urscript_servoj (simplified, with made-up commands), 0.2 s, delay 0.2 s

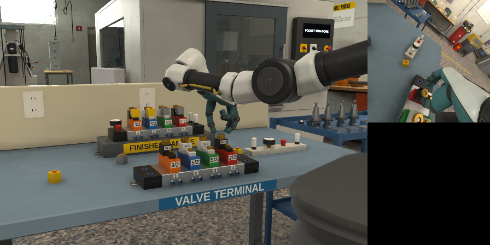R joints 68 -5 30 -36 -113 112, 606 -280 127, 0 0 -100, -45 -89 0, 30, tips 15 25 124, 24 70 126, 7 69 125, -10 40 63, -21 39 59. Torso joints 354. Base. Camera -50 490 323, 72 -67 -17, -68 -73 0
servoj([1.1836, -0.0892, 0.5241, -0.6308, -1.9704, 1.9582])
rq_move(175)
set_thumb([0.015, 0.025, 0.124])
set_index([0.024, 0.070, 0.126])
set_middle([0.007, 0.069, 0.125])
set_ring([-0.010, 0.040, 0.063])
set_little([-0.021, 0.039, 0.059])
set_torso([0.354])
set_base([0.000, 0.000, 0.0000])

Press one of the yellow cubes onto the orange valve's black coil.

servoj([0.9658, -0.0813, 0.9584, -0.7227, -1.8231, 1.3781])
set_index([0.023, 0.070, 0.126])
set_ring([-0.010, 0.040, 0.066])
set_little([-0.021, 0.039, 0.060])
